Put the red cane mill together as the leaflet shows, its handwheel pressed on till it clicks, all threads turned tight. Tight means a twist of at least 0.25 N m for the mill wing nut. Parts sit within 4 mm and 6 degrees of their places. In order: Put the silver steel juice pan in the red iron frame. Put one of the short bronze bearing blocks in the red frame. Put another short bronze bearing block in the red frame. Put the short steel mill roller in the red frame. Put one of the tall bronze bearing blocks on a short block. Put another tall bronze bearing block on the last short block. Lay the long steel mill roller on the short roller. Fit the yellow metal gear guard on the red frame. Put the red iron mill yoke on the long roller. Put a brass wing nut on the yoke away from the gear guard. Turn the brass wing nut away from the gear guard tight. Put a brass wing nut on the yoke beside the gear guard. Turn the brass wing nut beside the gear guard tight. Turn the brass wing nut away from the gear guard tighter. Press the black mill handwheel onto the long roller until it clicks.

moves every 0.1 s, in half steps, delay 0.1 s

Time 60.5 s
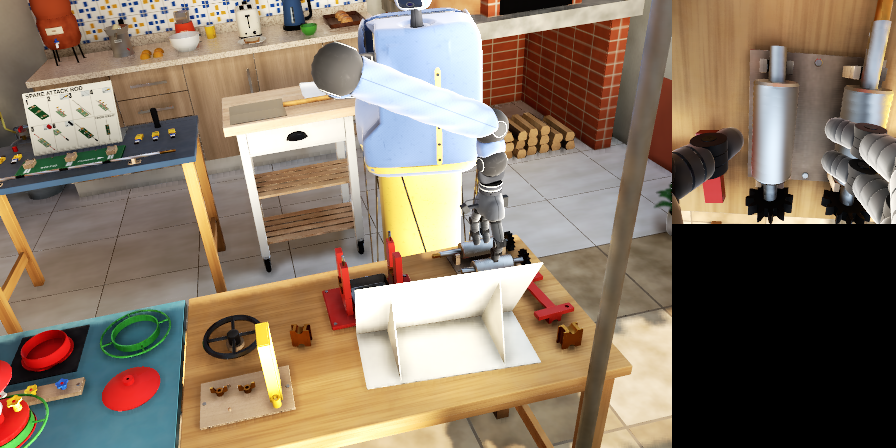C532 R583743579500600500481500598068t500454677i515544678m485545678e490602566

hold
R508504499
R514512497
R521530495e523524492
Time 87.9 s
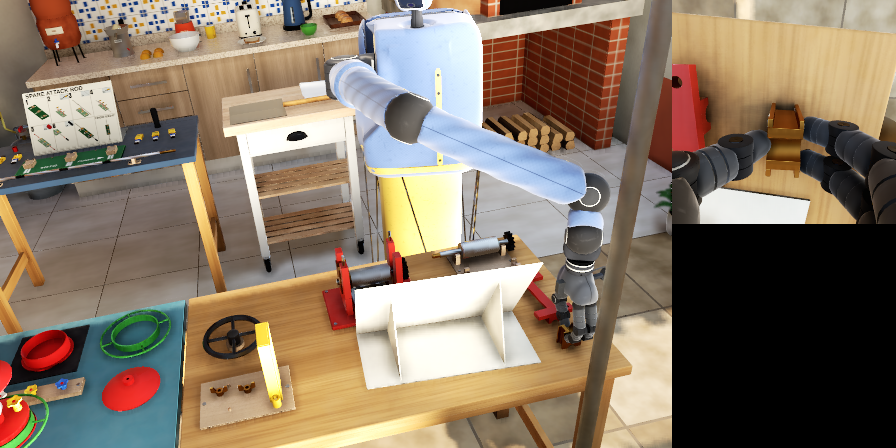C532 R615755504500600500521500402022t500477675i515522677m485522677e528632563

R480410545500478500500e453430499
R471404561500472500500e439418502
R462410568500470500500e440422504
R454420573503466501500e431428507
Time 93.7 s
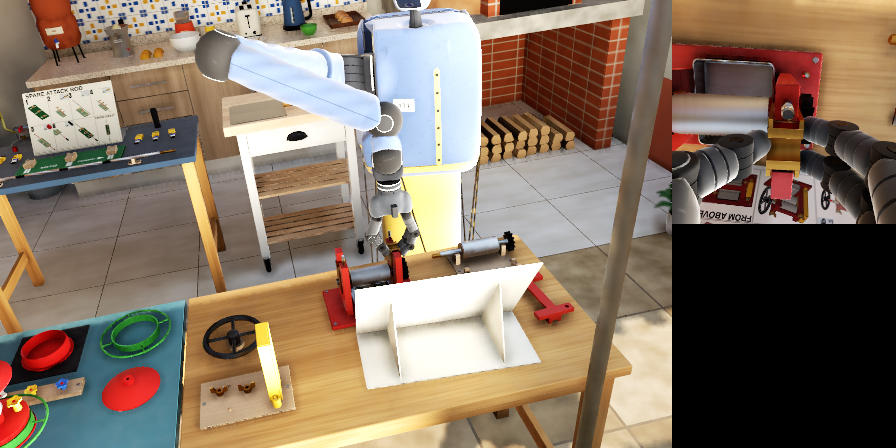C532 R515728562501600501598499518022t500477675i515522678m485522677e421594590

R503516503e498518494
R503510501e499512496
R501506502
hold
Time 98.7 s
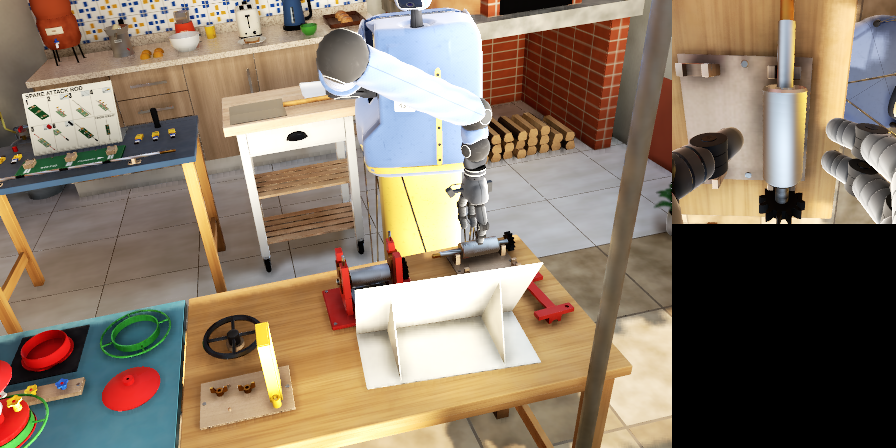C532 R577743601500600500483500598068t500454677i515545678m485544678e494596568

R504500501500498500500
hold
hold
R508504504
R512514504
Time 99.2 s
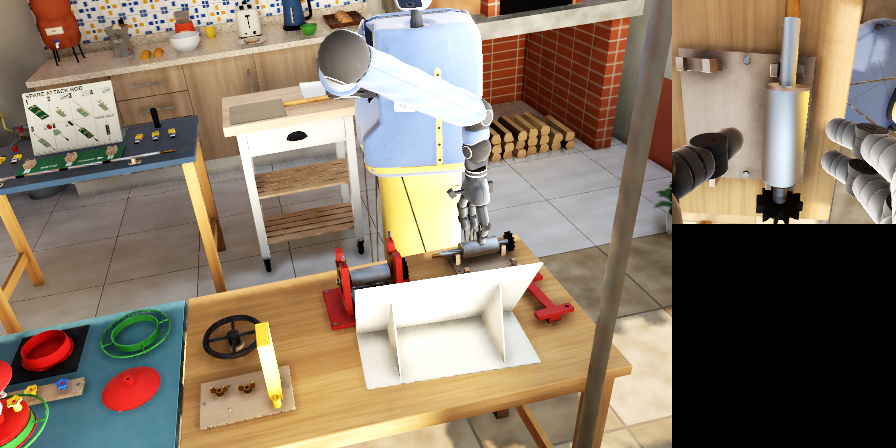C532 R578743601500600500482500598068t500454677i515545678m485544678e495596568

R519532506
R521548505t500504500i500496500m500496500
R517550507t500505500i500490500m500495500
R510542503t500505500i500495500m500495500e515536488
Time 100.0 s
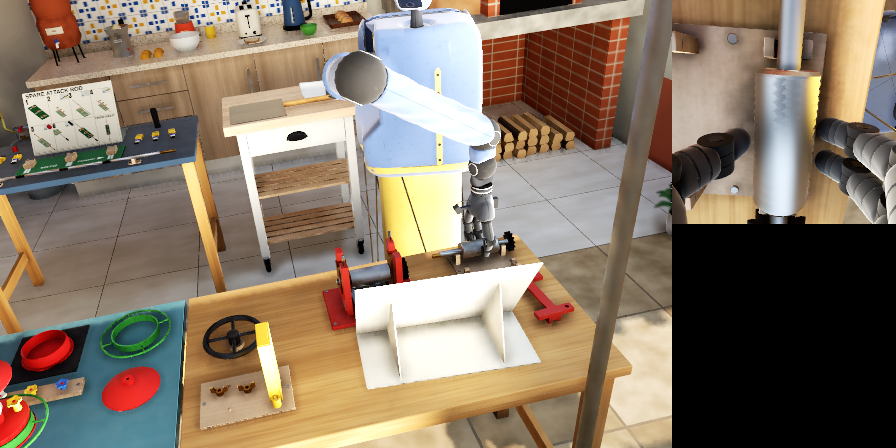C532 R582758602500600500482500598053t500462677i515536678m485537678e503608564

Rt500505499i500497500m500496499
Rt500513497i500491498m500490498
Rt500524493i500483496m500483496
Rt500531489i500477493m500477493
hold
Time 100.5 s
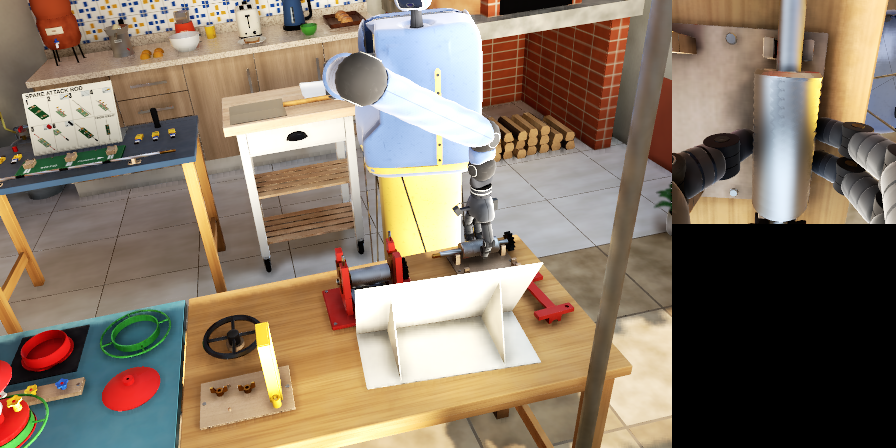C532 R582758602500600500482500598043t500466676i515532677m485532677e503608564

Rt500531488i500476493m500476493
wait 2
R503476503
R503454503
R503438501
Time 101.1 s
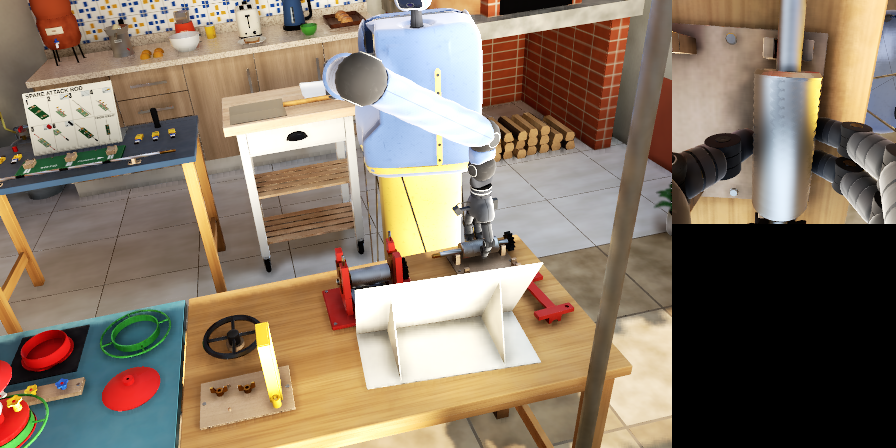C532 R582756602500600500482500598043t500467676i515532678m485532678e502606565

R498436501
R479426495502500499500e452448519
R458422489e425444522
R436418482502500499500e401442526
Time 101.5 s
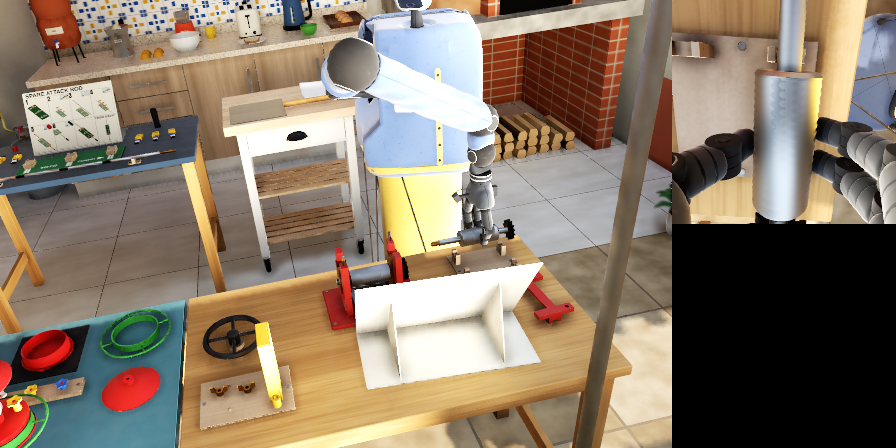C532 R579743601500600500482500598043t500467676i515532678m485532678e493595568

R424420476503500501500e388444531
R418418472504500501500e381444542
R417422470504500501500e381448548
R419426467504500501500e384454551
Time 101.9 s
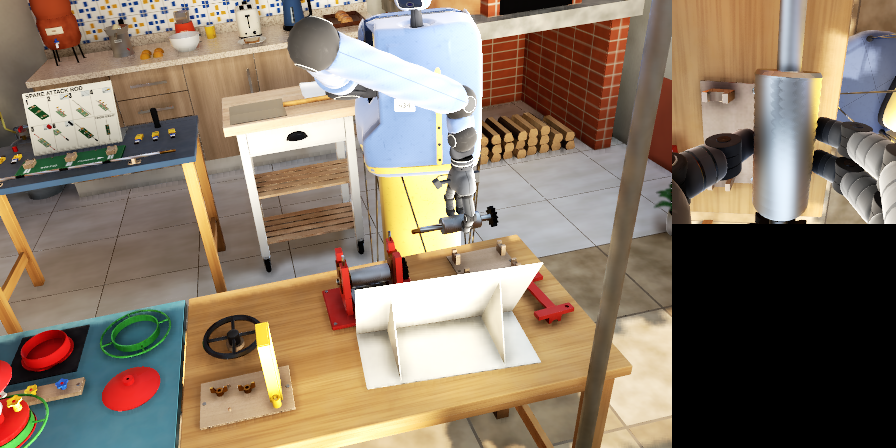C532 R563728596500600502482498598043t500467676i515532678m485532678e469584576

R419426463e389462554
R416430460505500502500e395466556
R415436456e397472557
R415442451504500501500e406478558
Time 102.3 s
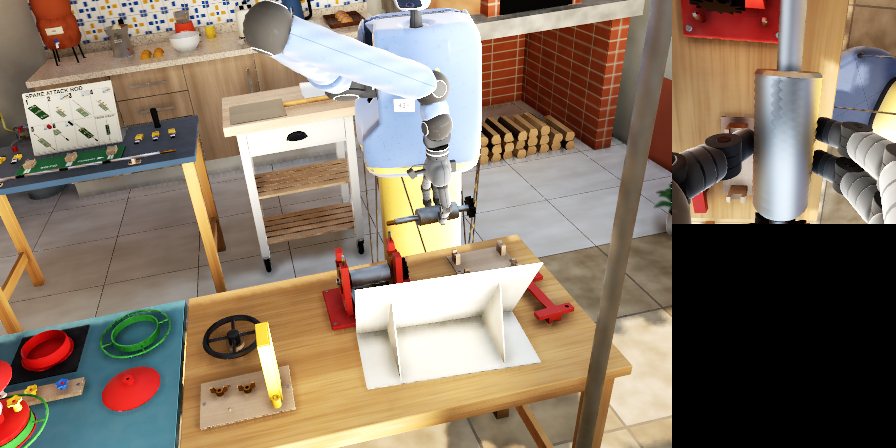C532 R545715588500600505481495598043t500467676i515532678m485532678e446576587

R411446446504502501500e412484558
R411456444505500502500e422492549
R409468441503500503500e432498543
R411486440503500503500e442508533
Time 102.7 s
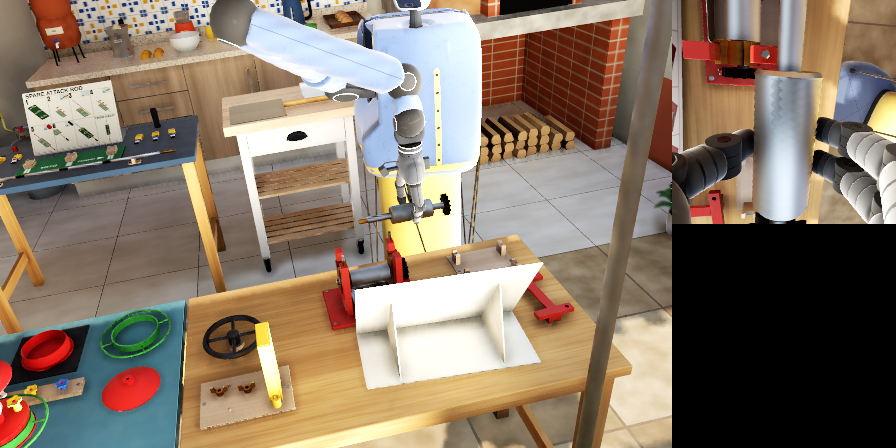C532 R525706576500600509481491598043t500467676i515532678m485532678e428574598

R412502442503500501500e450518526
R415522445503500501500e457526515
R419538450e462532507
R435548466e472534499
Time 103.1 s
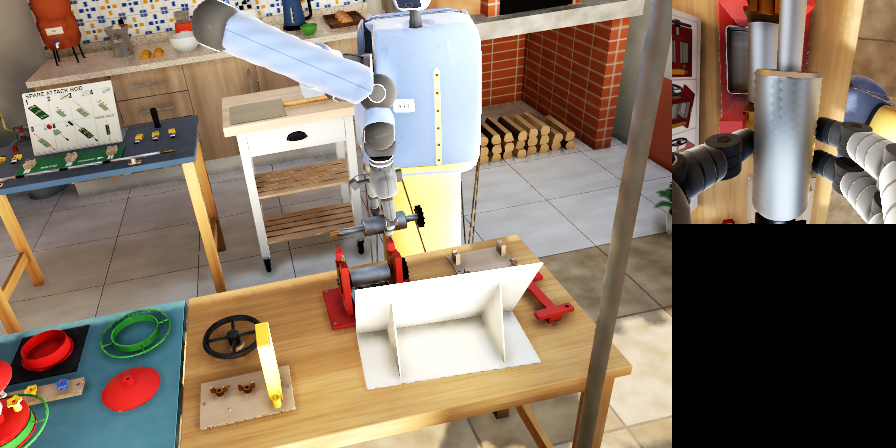C532 R506710564500599512481488598043t500467676i515532678m485532678e418580602

R455544482
R478530493499500503500
R496514499e488532489
R503502501e490528491
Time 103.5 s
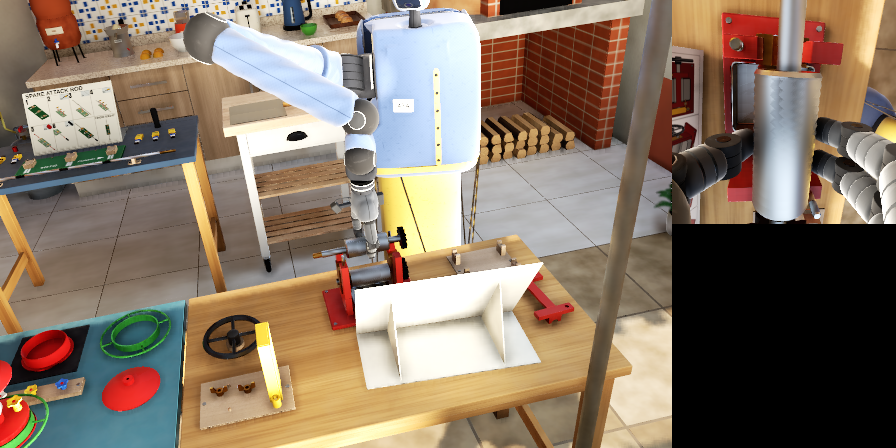C532 R498720560499599512482488598043t500467676i515532678m485532678e414586600

Re495512498
hold
hold
hold
R505494502
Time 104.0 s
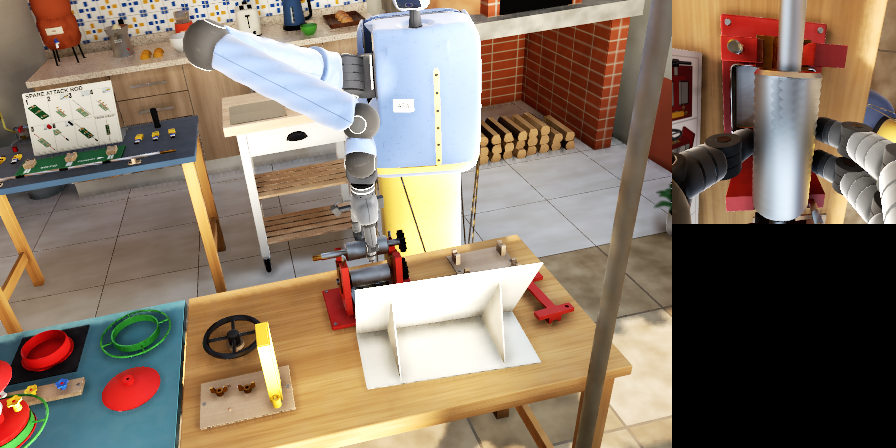C532 R498721560499599512482488598043t500467676i515532678m485532678e414587600

R507498502
R506502500
R504500501
R503500501
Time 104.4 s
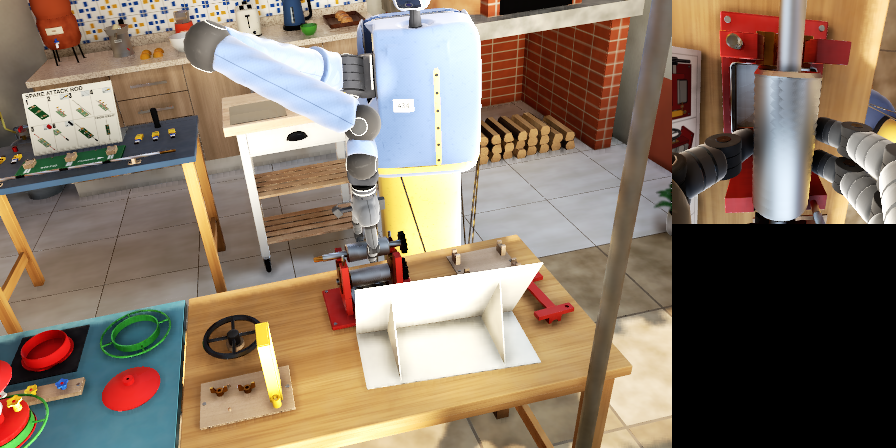C532 R498723559499599512482488598043t500467676i515532678m485532678e414589598

R501500502
R501502502
R503502503
R503500503e505504496
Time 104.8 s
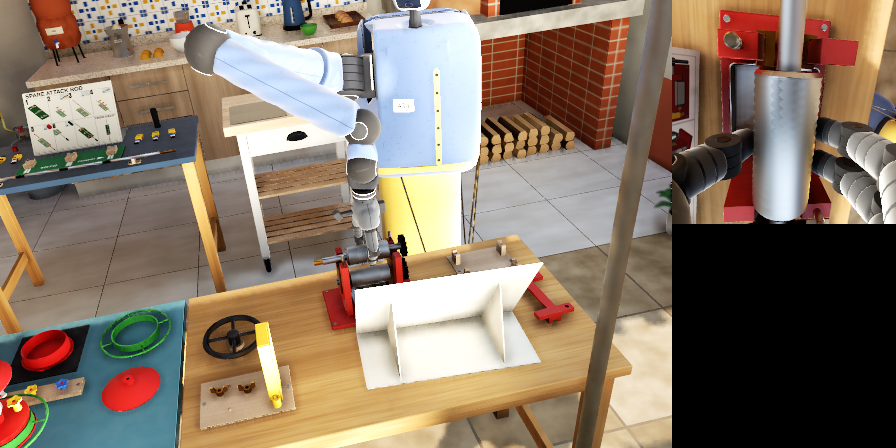C532 R498726560499599512482488598043t500467676i515532678m485532678e414590597

R503500501e505504496
R503500501e501510496
R503502501e501510496
R501502502e501506497
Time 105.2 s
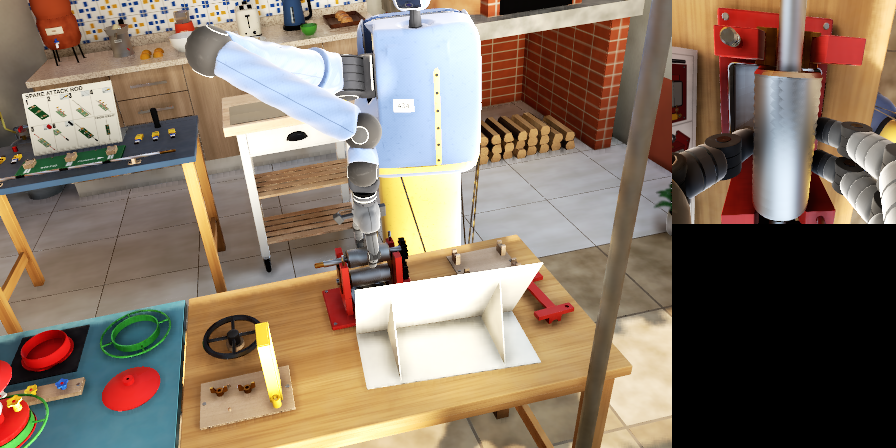C532 R498728560499599512482488598043t500467676i515532678m485532678e415591596

R503502501e501506497
R503500503
R503500501
R503490501
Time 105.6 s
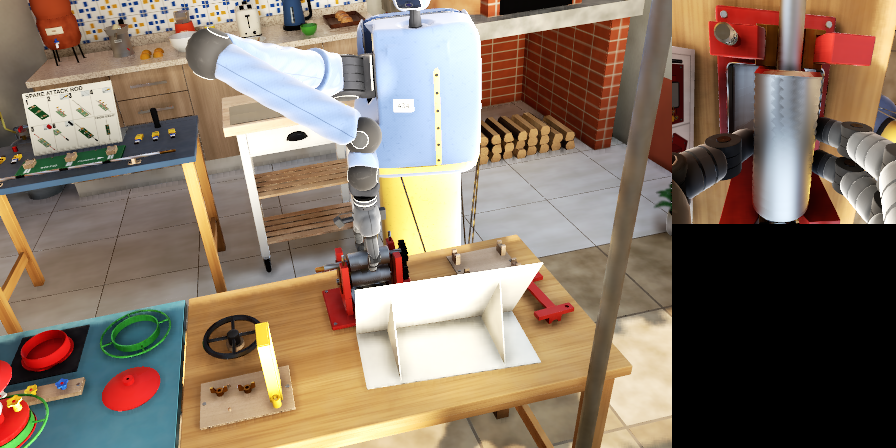C532 R498730560499599512482488598043t500467676i515532678m485532678e415592596

hold
Ri500475492
hold
hold
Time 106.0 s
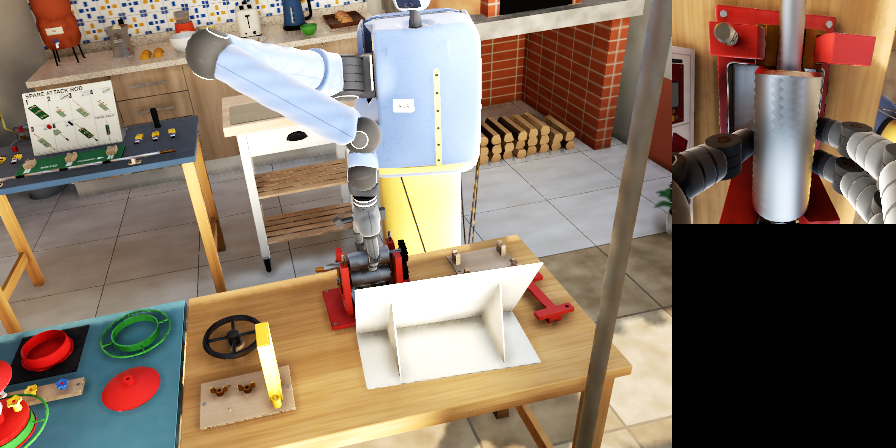C532 R498730559499599512482488598043t500467676i515532678m485532678e415592596

hold
R501498504t500522493i500482495m500483495
Rt500507499i500495499m500495499
Rt500499500i500501500m500501500
Rt500498500i500502500m500502500
Rt500497499i500504500m500503500
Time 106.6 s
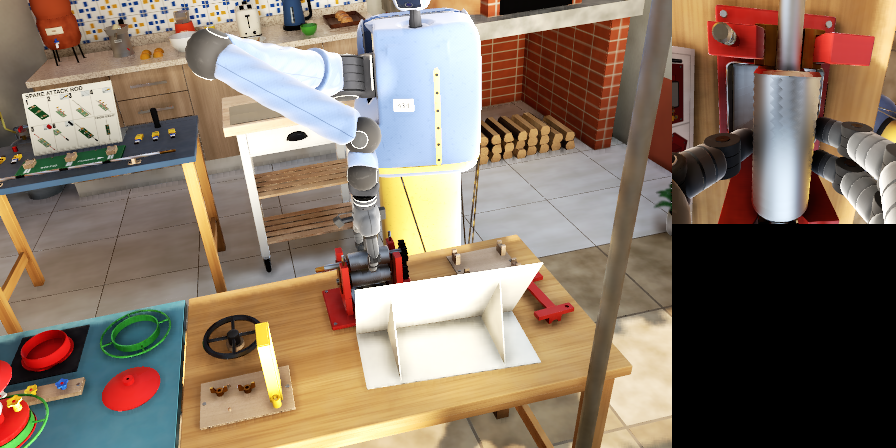C532 R498730560499599512481488598046t500465677i515533678m485533678e415592596

Rt500497499i500505500m500505500
Rt500494500i500506500m500506500
hold
Rt500497501
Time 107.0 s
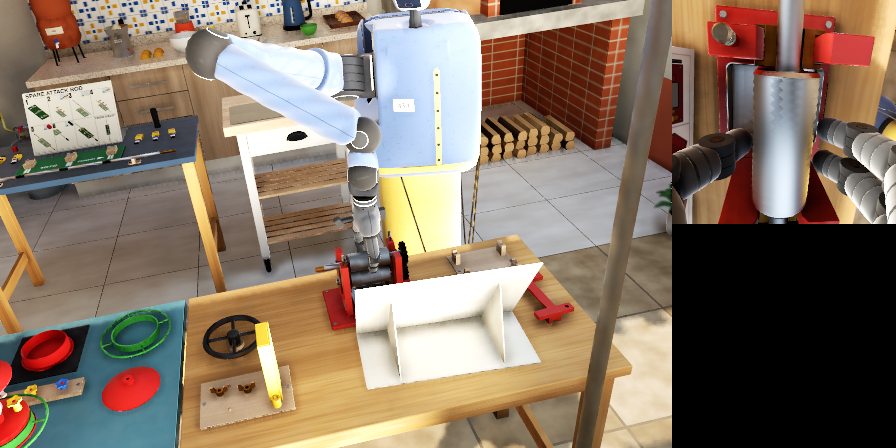C532 R498730560499599512482488598057t500460676i515538678m485538678e415592596

hold
hold
hold
R503476501
R500456500t500496500i500505500m500505500
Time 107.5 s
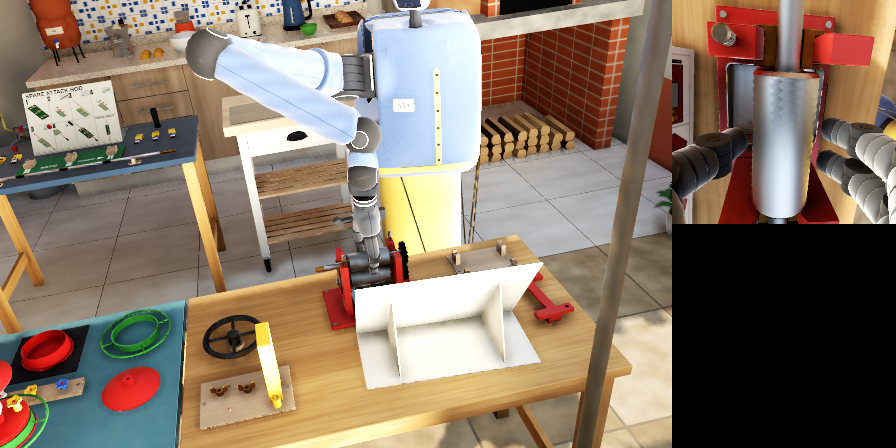C532 R498728560499599512482488598060t500458677i515540678m485540678e414592597

R493454492t500488500i500513500m500513500
R481464483t500483500i500518500m500518500
R461464463e490484519
R443458446501500502500
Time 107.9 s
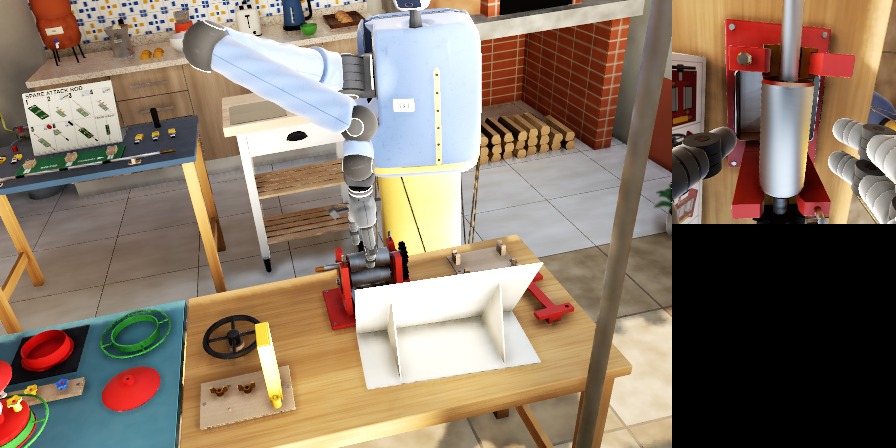C532 R494720555499599511482489598090t500443677i515556678m485556678e412587601

R436456438
R434458434498500505500
R436464433496500508500e506484506
R438468431494500508500e513482502
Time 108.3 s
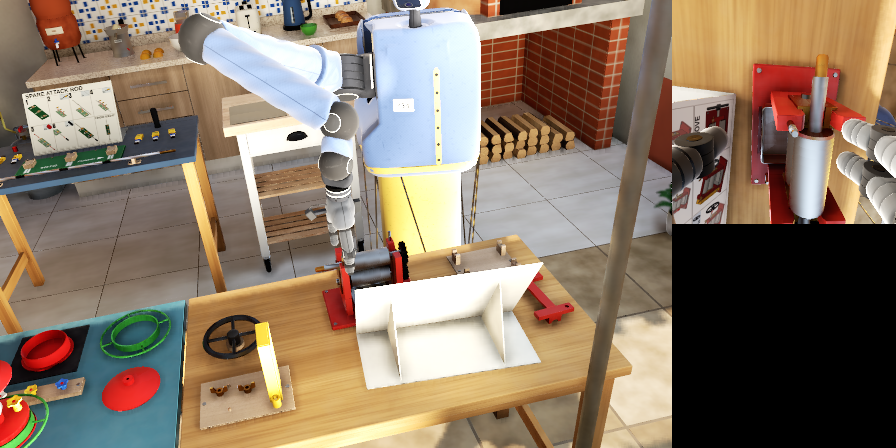C532 R479712541497599511482488598095t500441677i515558678m485558678e411584604

R440470426493498509500e517486494
R439478424491498512500e523492486
R443486421490498514500e531496479
R444492418490498514500e535500473
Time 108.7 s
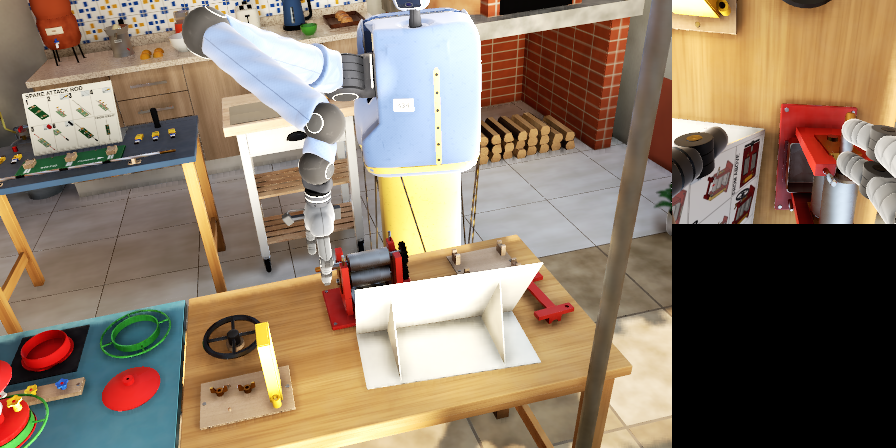C532 R466708524490599506481492598095t500441677i515558678m485558678e416581603

R448496419488498515500e534504471
R446502419489498517500e535508467
R444504420489498517500e534514465
R444502420490498514500e531516468
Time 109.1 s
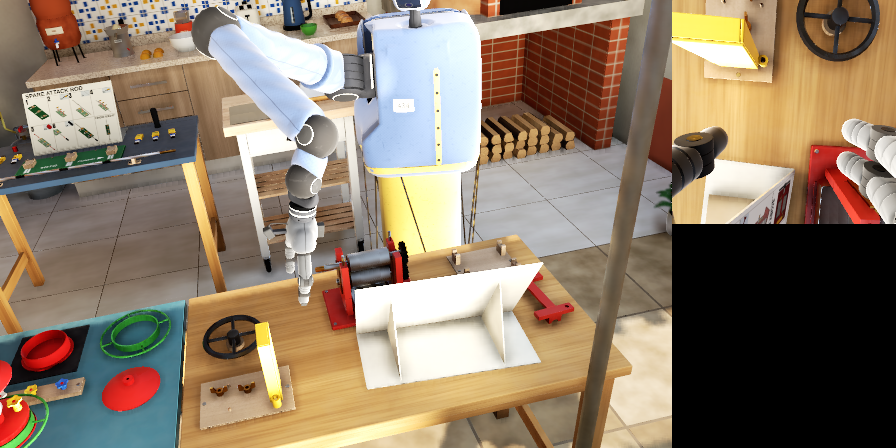C532 R454708506481598500481496598095t500441677i515558678m485558678e423581597

R440498419489498512500e517534469
R438496426493498509500e504548469
R440496436
R451496450497500503500
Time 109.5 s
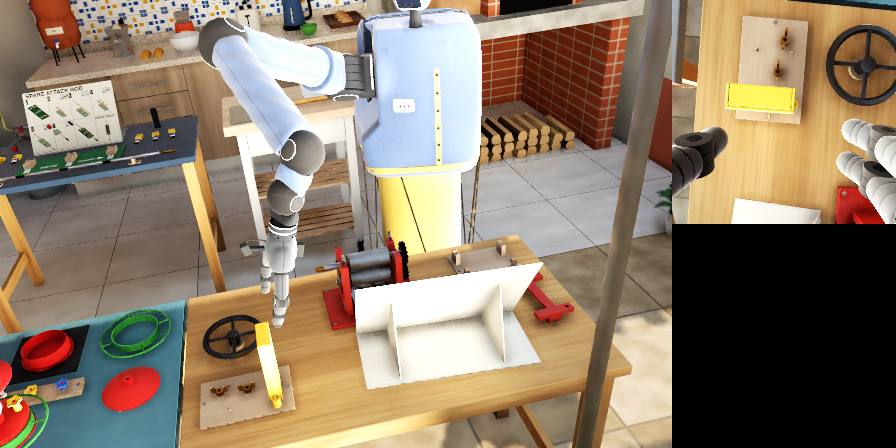C532 R440708490476597496480499598095t500441677i515558678m485558678e425588591

R472496468
R486500486
R496500495
hold
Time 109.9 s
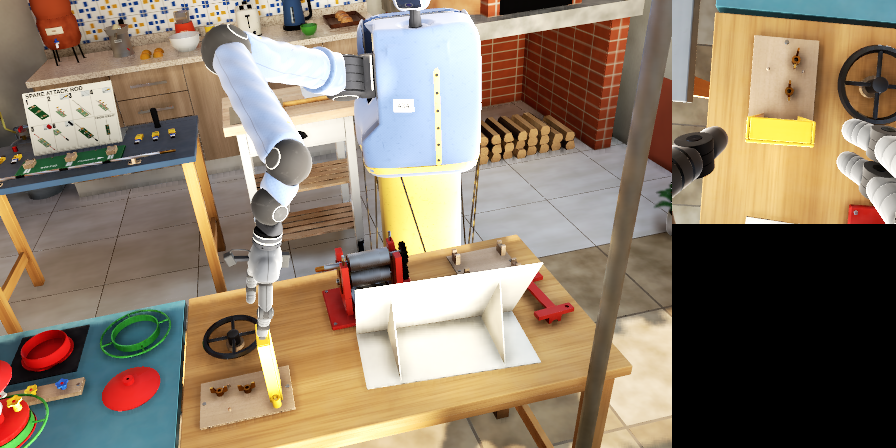C532 R435708485475597496480499598095t500441677i515558678m485558678e426590589

R503496501498500501500
hold
hold
hold
R503508501
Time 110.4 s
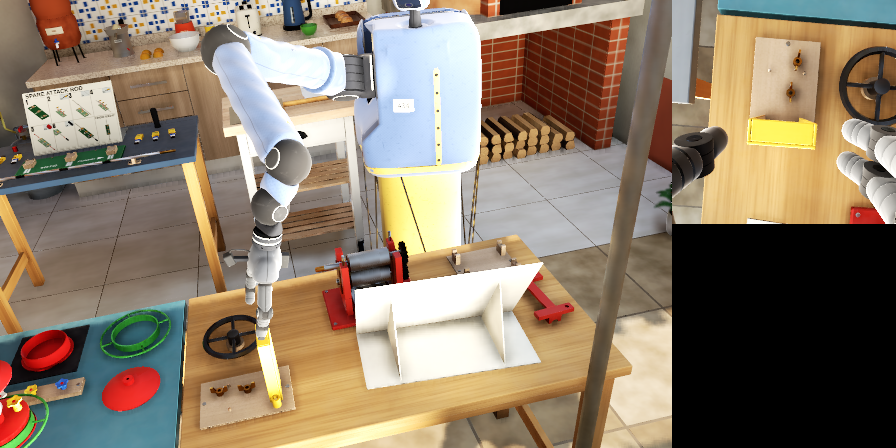C532 R435708485475597495480500598095t500441677i515558678m485558678e426590590

R503522501500502500500
R503540501
R502548499498502501500t500505500i500495500m500495500
R501544502
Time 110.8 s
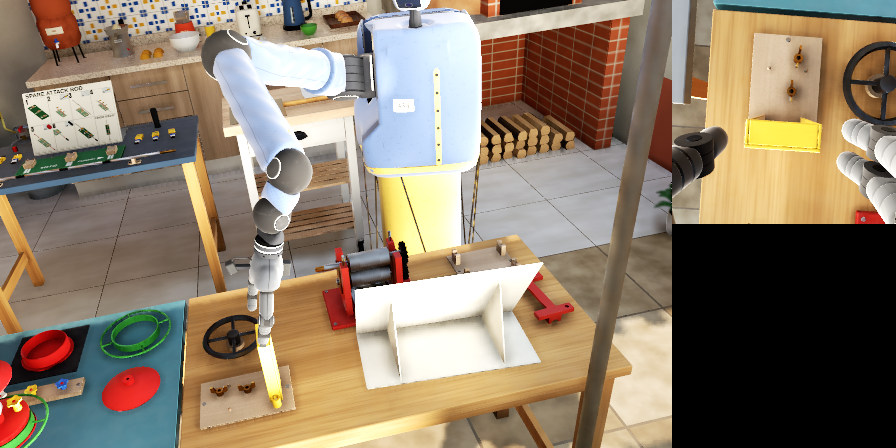C532 R435716485475597495481500598094t500441677i515558678m485558678e426594587

R503532501t500505500i500495500m500495500e495536487
R503522503i500495500m500495500e492538488
R501516504t500504500i500495500m500495500e490534491
Rt500505500i500495500m500495500e495524491
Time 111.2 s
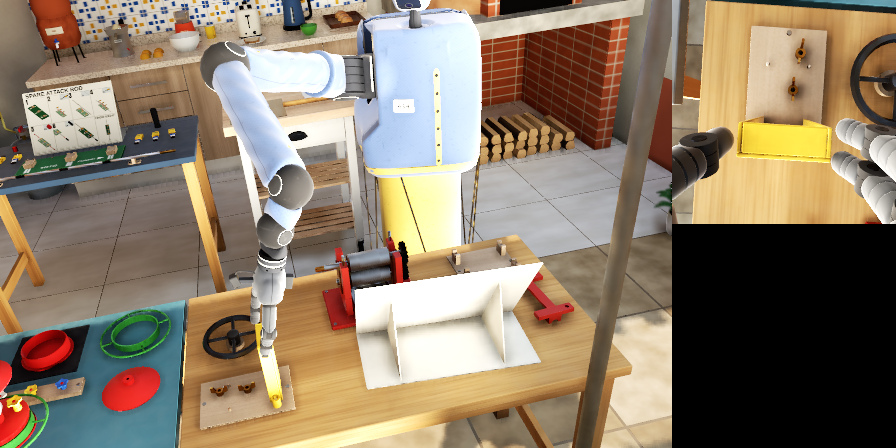C532 R435722484475597495481500598083t500446677i515551678m485551678e423600586

R503500503t500502500i500498500m500498500
Rt500506499i500494500m500494500
Rt500504499i500497500m500497500
Rt500514498i500490499m500490499
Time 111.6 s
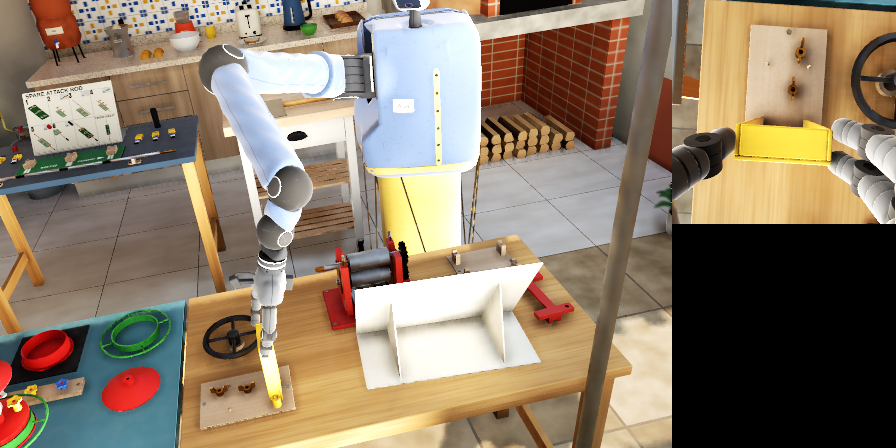C532 R436723485475597495481500598076t500450676i515549678m485549678e423600586

Rt500523496i500483498m500483498
Rt500526495i500480497m500480497
Rt500526495i500478497m500478497
R503496501t500526495
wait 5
R501494504
hold
hold
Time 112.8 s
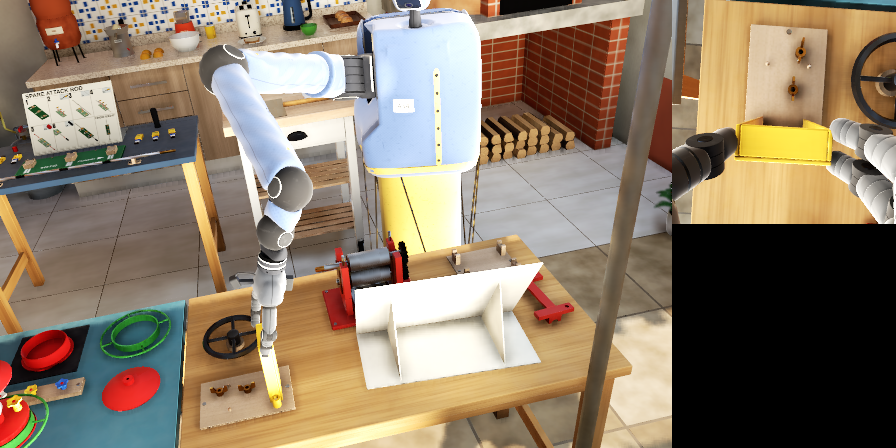C532 R435723485475597495481500598074t500451676i515548678m485548678e423600587

hold
R503460501
R503424503
R509398507
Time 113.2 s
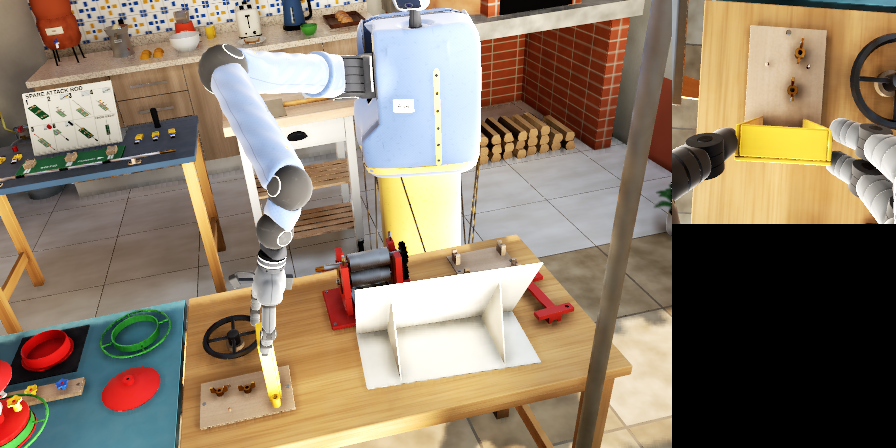C532 R435718484475597495481501598074t500451676i515548678m485548678e423597588

R516394516
R530396525
R545406537
R559416547e517446519
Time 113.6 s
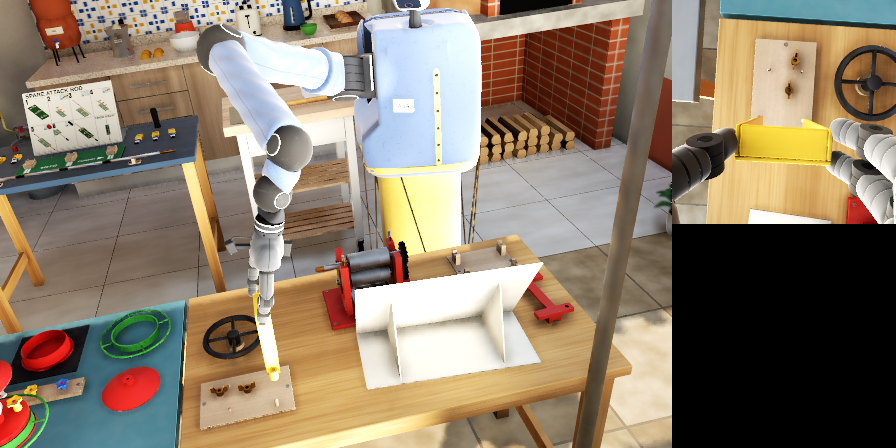C532 R439697488475597494481501598074t500451676i515548678m485548678e423585594

R568428555e531432523
R576440558e533438520
R583448562e535440522
R586456563e537442521
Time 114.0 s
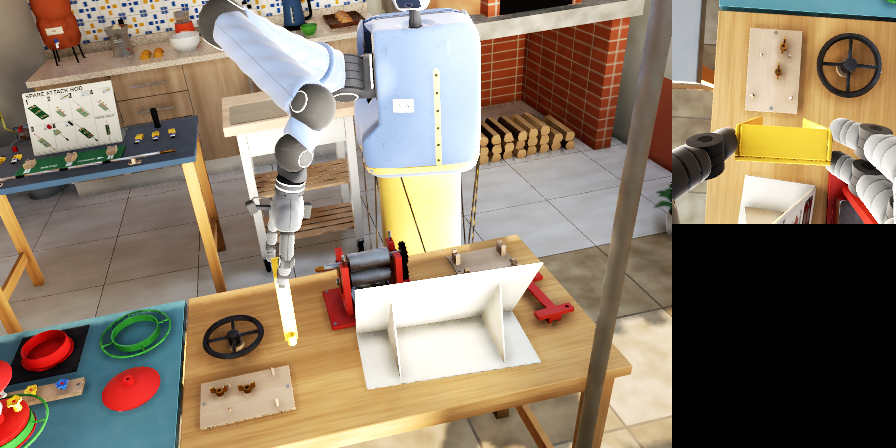C532 R454683499474596494481501598074t500451676i515548678m485547678e429570601

R587464561e532456514
R589468562e526470508
R591470561e536462511
R593474561e550454514
